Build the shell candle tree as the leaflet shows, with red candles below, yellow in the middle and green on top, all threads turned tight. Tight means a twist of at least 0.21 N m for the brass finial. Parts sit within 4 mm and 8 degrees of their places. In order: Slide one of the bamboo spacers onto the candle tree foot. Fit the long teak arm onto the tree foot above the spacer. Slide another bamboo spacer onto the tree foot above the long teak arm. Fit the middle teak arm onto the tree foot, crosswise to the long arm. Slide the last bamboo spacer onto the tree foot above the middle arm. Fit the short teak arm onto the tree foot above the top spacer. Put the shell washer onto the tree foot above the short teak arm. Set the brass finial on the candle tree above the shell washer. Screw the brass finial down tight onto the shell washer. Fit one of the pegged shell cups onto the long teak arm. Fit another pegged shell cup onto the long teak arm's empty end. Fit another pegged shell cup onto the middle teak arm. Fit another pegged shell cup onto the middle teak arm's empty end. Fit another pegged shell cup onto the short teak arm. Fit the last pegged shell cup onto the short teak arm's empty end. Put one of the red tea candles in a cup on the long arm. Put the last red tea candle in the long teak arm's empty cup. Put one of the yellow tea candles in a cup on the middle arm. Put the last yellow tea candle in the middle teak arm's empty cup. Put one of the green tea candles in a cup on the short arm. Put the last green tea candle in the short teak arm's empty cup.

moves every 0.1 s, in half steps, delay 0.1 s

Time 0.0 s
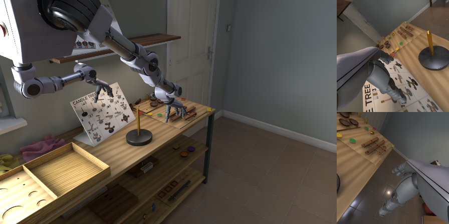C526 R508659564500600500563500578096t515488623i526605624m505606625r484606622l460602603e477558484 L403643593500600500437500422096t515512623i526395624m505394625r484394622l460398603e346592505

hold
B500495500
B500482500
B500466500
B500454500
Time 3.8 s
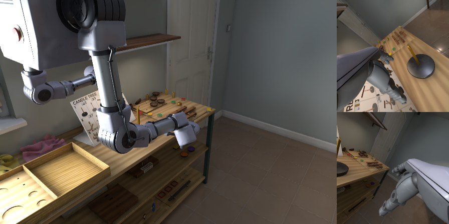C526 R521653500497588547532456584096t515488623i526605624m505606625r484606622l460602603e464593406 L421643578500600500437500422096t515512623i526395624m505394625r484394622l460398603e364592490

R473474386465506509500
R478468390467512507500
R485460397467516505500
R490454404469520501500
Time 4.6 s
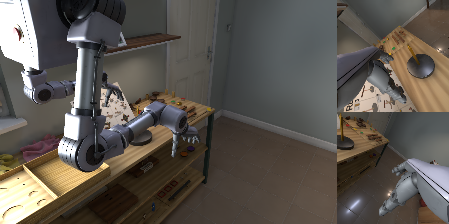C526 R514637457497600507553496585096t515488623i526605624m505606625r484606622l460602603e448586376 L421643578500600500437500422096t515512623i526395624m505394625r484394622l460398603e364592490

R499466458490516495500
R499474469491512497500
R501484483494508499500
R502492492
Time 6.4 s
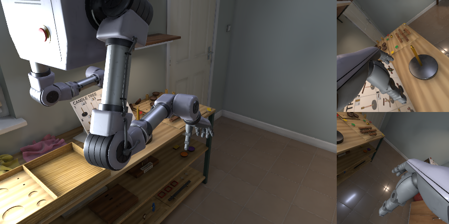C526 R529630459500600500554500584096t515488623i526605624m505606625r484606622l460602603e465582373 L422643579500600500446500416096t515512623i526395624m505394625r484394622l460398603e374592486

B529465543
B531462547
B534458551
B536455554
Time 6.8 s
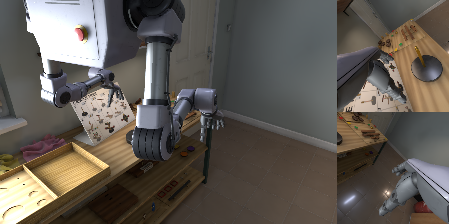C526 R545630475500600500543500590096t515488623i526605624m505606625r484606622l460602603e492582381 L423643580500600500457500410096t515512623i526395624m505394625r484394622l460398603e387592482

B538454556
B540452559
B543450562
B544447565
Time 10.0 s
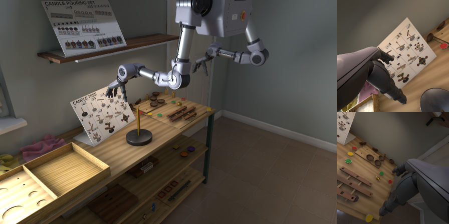C526 R558630686500600500423500564096t515488623i526605624m505606625r484606622l460602603e636582614 L426643595500600500577500436096t515512623i526395624m505394625r484394622l460398603e513592536

hold
hold
hold
hold
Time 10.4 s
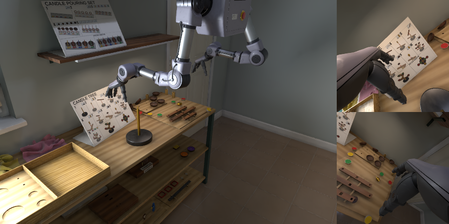C526 R557630686500600500423500564096t515488623i526605624m505606625r484606622l460602603e635582616 L426643595500600500577500436096t515512623i526395624m505394625r484394622l460398603e513592537

hold
Rr500499500
Rr502482501l501495503
Rr504452490l507468506
Rr505438461l512441488
Rr503456449l511444462
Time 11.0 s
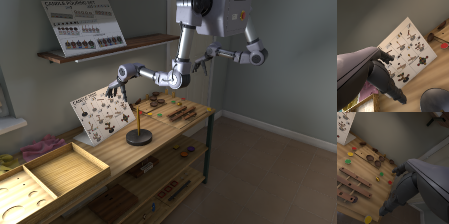C526 R557630687500600500423500564096t515488623i526605624m505606625r486585622l462593607e636582616 L426643595500600500577500436096t515512623i526395624m505394625r484394622l460398603e513592537

Rr501482461l505469452
Rr500497480
Rr500500492l500500490
Rr500500495l500500496 L499500498
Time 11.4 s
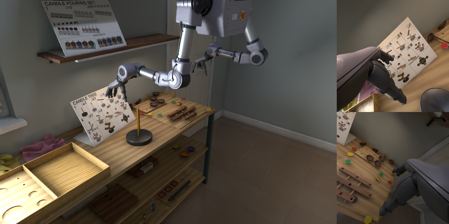C526 R557630687500600500423500564096t515488623i526605624m505606625r489540571l473537563e635582616 L426643595500600500577500436096t515512623i526395624m505394625r484394622l460398603e513592537

L498498487497498502500
L498496472494494506500
L499490448491488511500
L497480427488482518500
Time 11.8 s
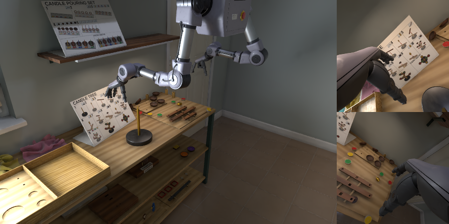C526 R557630687500600500423500564096t515488623i526605624m505606625r489540566l473537559e635582616 L425643592498600498578500438096t515512623i526395624m505394625r484394622l460398603e514592535

L497470413485480524500
L499460409485482527500
L503448411485484532500
L507438421486486533500
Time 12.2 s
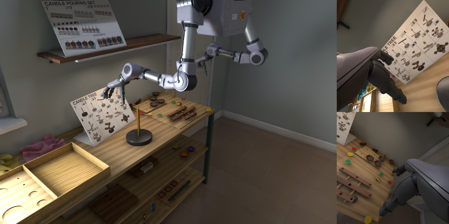C526 R557630687500600500423500564096t515488623i526605624m505606625r489540566l473537559e636582617 L424636574483598487585508449096t515512623i526395624m505394625r484394622l460398603e521590522

L515426432488490537500
L522418442491494537500
L529412457494500538500
L533406471497504538500
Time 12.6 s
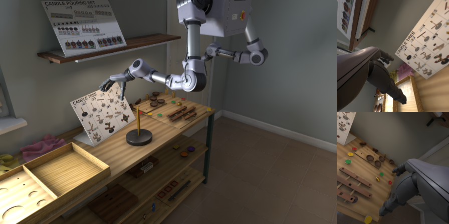C526 R557630687500600500423500564096t515488623i526605624m505606625r489540566l473537559e636582617 L426620558460589477585527454096t515512623i526395624m505394625r484394622l460398603e529584506

L543402488498510537500
L550402500502514535500
L558408512504518531500
L559414520504522528500
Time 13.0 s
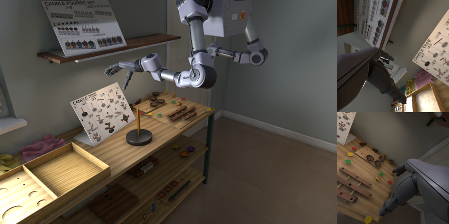C526 R557630687500600500423500564096t515488623i526605624m505606625r489540566l473537559e636582617 L435599555436574480572548449096t515512623i526395624m505394625r484394622l460398603e536574491

L554430524506522523500
L549444523506518516500
L533466517504512509500
L518482509503508505500
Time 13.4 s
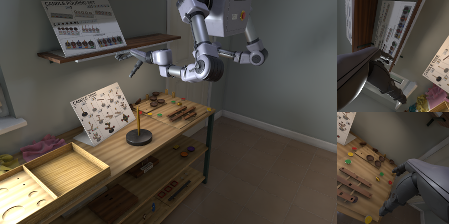C526 R557630686500600500423500564096t515488623i526605624m505606625r489540566l473537559e636582617 L446583559422563493554561442096t515512623i526395624m505394625r484394622l460398603e540563481

L507492503
hold
hold
hold
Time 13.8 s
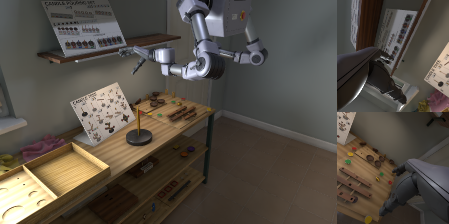C526 R557630687500600500423500564096t515488623i526605624m505606625r489540566l473537559e635582616 L448580561421561496551563441096t515512623i526395624m505394625r484394622l460398603e540560478

hold
R500504500 L500504500
R500514500e500514500 L500514500e500516500
R500526500e501528502 L500526500e500528500
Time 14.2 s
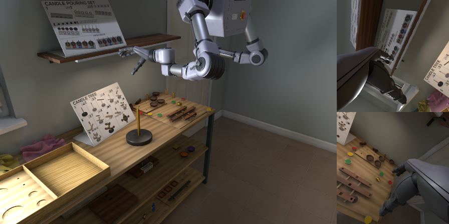C526 R557631687500600500423500564096t515488623i526605624m505606625r489540566l473537559e635582616 L448581561421561496551563441096t515512623i526395624m505394625r484394622l460398603e540560478

R500534500e501538502 L500534500e500538500
R500542500e500540500 L500542500e500542500
R500552500e499544498 L500552500e501546502
R500552500e499544498 L500552500e501544502
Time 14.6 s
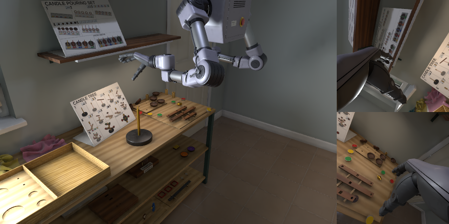C526 R557639687500600500423500564096t515488623i526605624m505606625r489540566l473537559e635590616 L448589561421561496551562441096t515512623i526395624m505394625r484394622l460398603e540568478

R500548500e499544498 L500548500e501544502
R500540500e500540500 L500540500e500542500
R500542500e500542500 L500542500e500542500
R500542500e500542500 L500542500e500542500
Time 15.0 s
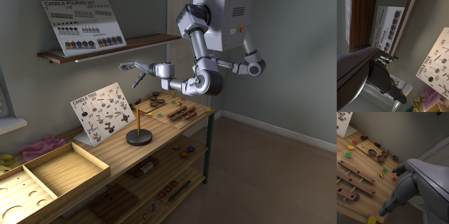C526 R557649687500600500423500564096t515488623i526605624m505606625r489540566l473537559e635599616 L448600561421561496551563441096t515512623i526395624m505394625r484394622l460398603e540577479

R500544500e500542500 L500544500e500542500
R500540500e500542500 L500540500e500542500
R500540500e500542500 L500540500e500542500
R500542500e500542500 L500542500e500542500
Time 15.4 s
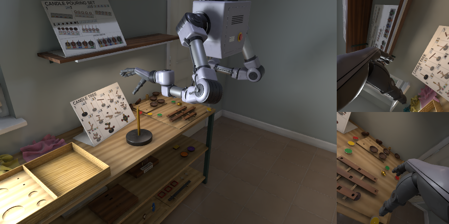C526 R557659687500600500423500564096t515488623i526605624m505606625r489540566l473537559e635608616 L448609561421561496551563441096t515512623i526395624m505394625r484394622l460398603e540586479

R500538500e500540500 L500538500e499540498
R500538500e500542500 L500538500e499540498
R500544500e500544500 L500544500e500544500
R500544500e500542500 L500544500e500542500
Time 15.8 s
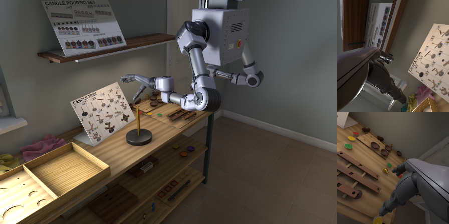C526 R557667687500600500423500564096t515488623i526605624m505606625r489540566l473537559e635617616 L448618561421561496551563441096t515512623i526395624m505394625r484394622l460398603e540595479

R500542500e500542500 L500542500e500542500
R500538500e500540500 L500540500e500540500
R500540500e500540500 L500540500e500540500
R500538500e501540502 L500538500e499540498
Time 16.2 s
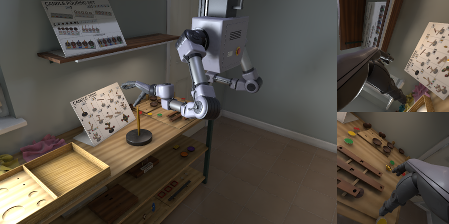C526 R557676687500600500423500564096t515488623i526605624m505606625r489540566l473537559e635626616 L448627561421561496551563441096t515512623i526395624m505394625r484394622l460398603e540604479

R500532500e502542503 L500530500e496540498
R500520500e502532503 L500520500e496530498
R500510500 L500510500
hold
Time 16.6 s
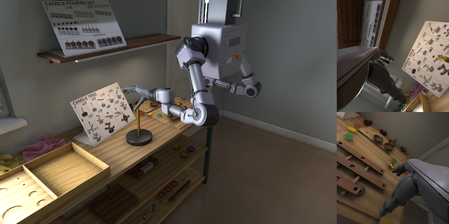C526 R557682687500600500423500564096t515488623i526605624m505606625r489540566l473537559e636634616 L448632561421561497551563441096t515512623i526395624m505394625r484394622l460398603e540612478

R500502500
hold
hold
R491500523498502501500t500503501i500498501m500497500
R480498549497506502500t500506501i499494501m500494500
